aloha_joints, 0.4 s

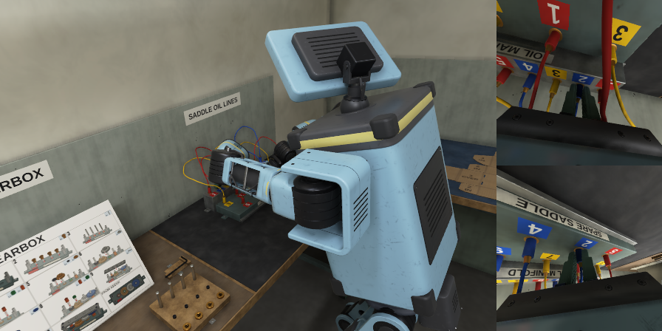R joints 98 47 -107 106 55 -35 32, 530 -148 58, 44 42 -79, -70 72 -1, 11. L joints 103 -7 -112 52 63 -55 75, 664 -50 90, 59 -1 -81, 1 100 -1, 11. Torso joints 470. Base. Camera -240 768 760, 59 -67 -44, -77 -63 -8
[1.806, -0.124, -1.952, 0.902, 1.098, -0.959, 1.312, 0.10, 1.711, 0.812, -1.866, 1.842, 0.969, -0.607, 0.551, 0.10, 0.470, 0.000, 0.000, 0.000]

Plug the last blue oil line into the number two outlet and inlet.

[1.820, -0.115, -1.941, 0.921, 1.107, -0.985, 1.304, 0.26, 1.723, 0.821, -1.857, 1.862, 0.983, -0.623, 0.548, 0.26, 0.469, 0.000, 0.000, 0.000]
